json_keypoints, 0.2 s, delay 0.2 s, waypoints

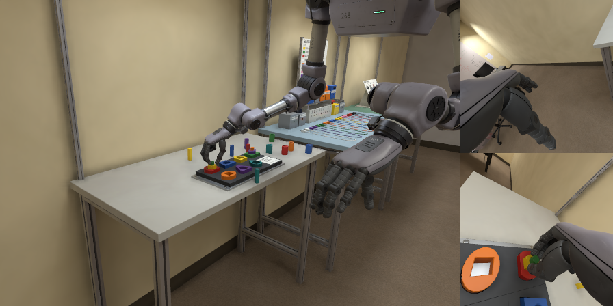R 405 -365 918, 8 -3 -100, 97 -22 8, 17, tips 15 32 124, 22 63 126, 5 64 125, -12 43 56, -28 39 51. L 493 357 1074, 12 3 -99, -98 18 -11, 96, tips 15 12 123, 26 -105 124, 5 -106 125, -16 -106 122, -40 -102 103. Base. Camera 942 713 1340, -47 -83 -31, -87 49 2
{"right": {"points": [395.9, -361.9, 1037.6, 387.1, -361.5, 916.5, 422.7, -369.5, 919.4], "thumb": [15.0, 31.5, 124.1], "index": [21.8, 62.5, 125.6], "middle": [5.0, 63.7, 125.4], "ring": [-11.8, 43.0, 55.7], "little": [-27.6, 39.4, 51.4]}, "left": {"points": [478.3, 353.6, 1193.1, 436.2, 367.9, 1067.5, 549.4, 346.5, 1080.6], "thumb": [15.0, 12.0, 123.1], "index": [25.9, -105.4, 124.4], "middle": [5.0, -106.2, 125.3], "ring": [-16.1, -106.4, 121.7], "little": [-39.7, -102.0, 103.2]}, "base": [0.0, 0.0, 0.000]}

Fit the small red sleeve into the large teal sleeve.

{"right": {"points": [369.4, -367.2, 1062.9, 346.3, -360.3, 940.5, 410.6, -383.5, 946.2], "thumb": [15.0, 15.1, 124.0], "index": [23.5, 78.9, 124.9], "middle": [5.0, 79.5, 124.7], "ring": [-11.6, 40.7, 65.0], "little": [-27.2, 37.3, 58.8]}, "left": {"points": [478.3, 353.2, 1193.0, 436.1, 367.9, 1067.4, 549.3, 346.5, 1080.4]}, "base": [0.6, -0.1, 0.000]}
